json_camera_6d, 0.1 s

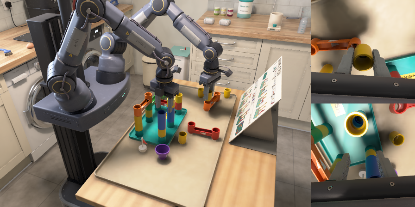R 36 15 1087, 1 84 55, 82 31 -49, 49. L 255 -40 1240, 3 84 55, -70 41 -59, 33. Base. Camera 761, -2 -84 -55
{"right": {"position": [0.036, 0.015, 1.087], "rotation": [0.579, -0.453, 0.678, 0.815, 0.310, -0.489], "gripper": 0.049}, "left": {"position": [0.255, -0.040, 1.240], "rotation": [0.718, 0.365, -0.593, -0.696, 0.407, -0.592], "gripper": 0.033}, "base": [0.000, 0.000, 0.000]}

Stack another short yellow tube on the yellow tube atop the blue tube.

{"right": {"position": [0.083, 0.063, 1.076], "rotation": [0.674, -0.414, 0.612, 0.739, 0.357, -0.571], "gripper": 0.049}, "left": {"position": [0.199, -0.061, 1.224], "rotation": [0.718, 0.369, -0.590, -0.696, 0.404, -0.594], "gripper": 0.000}, "base": [0.000, 0.000, 0.000]}
